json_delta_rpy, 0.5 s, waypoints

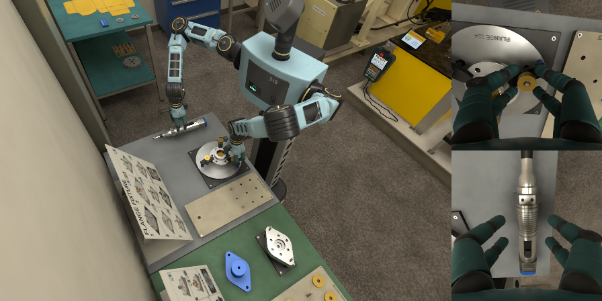R 321 -332 60, 0 0 -100, -35 -94 0, 57, tips 19 -37 131, 19 37 131, -19 37 131, -19 -37 131. L 278 11 62, 0 0 -100, 19 98 0, 20, tips 19 18 131, 19 -18 131, -19 -22 132, -19 17 131. Base. Camera 845 428 1079, -45 -38 -81, -69 72 5

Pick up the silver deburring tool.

{"right": {"position": {"x": 0.1, "y": 0.1, "z": 0.3}, "rotation": {"roll": 0.0, "pitch": -0.1, "yaw": 0.0}, "thumb": {"thumb_x": 0.0, "thumb_y": 0.2, "thumb_z": 0.0}, "index": {"index_x": 0.0, "index_y": -0.2, "index_z": 0.0}, "middle": {"middle_x": 0.0, "middle_y": -0.2, "middle_z": 0.0}, "ring": {"ring_x": 0.0, "ring_y": 0.2, "ring_z": 0.0}}, "left": {"position": {"x": 1.5, "y": 0.7, "z": 38.1}, "rotation": {"roll": 0.1, "pitch": 0.0, "yaw": 24.2}, "grip": 0.16, "thumb": {"thumb_x": -0.2, "thumb_y": -1.0, "thumb_z": 0.5}, "index": {"index_x": 0.0, "index_y": 1.0, "index_z": 0.0}, "middle": {"middle_x": 0.0, "middle_y": 4.1, "middle_z": -0.2}, "ring": {"ring_x": 0.0, "ring_y": 0.5, "ring_z": 0.1}}}
